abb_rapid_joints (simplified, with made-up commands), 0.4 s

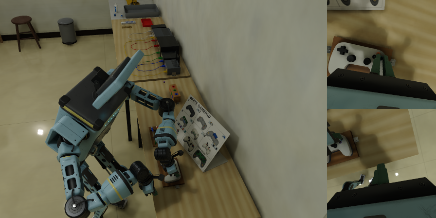R joints 86 51 -60 117 -115 85 29, 512 -215 123, 31 17 -93, 49 -87 0, 0. L joints 110 1 -101 78 -118 87 114, 562 -11 59, 36 23 -91, 55 -83 1, 9. Torso joints 407. Base. Camera 834 -958 1364, -28 72 -64, 93 38 2
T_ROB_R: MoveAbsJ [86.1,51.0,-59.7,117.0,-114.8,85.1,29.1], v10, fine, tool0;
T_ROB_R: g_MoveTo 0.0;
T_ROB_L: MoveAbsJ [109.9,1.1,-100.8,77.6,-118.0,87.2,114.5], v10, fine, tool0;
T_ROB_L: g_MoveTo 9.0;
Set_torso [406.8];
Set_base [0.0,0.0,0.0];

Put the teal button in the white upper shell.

T_ROB_L: MoveAbsJ [109.7,1.1,-100.9,77.5,-118.2,87.0,114.5], v10, fine, tool0;
T_ROB_L: g_MoveTo 6.1;
Set_base [0.2,-0.1,0.0];
